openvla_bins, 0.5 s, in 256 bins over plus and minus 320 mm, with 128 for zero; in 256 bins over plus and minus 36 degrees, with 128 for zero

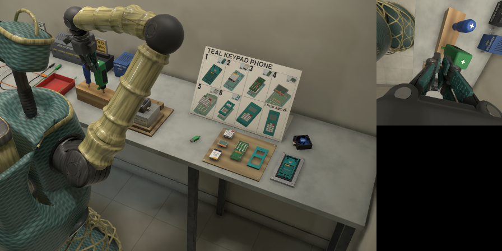R -393 -241 1721, 8 65 75, 52 -67 53, 7. Base. Camera 1192, 1 -76 -65

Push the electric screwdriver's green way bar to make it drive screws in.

128 161 154 160 141 114 0 128 128 128
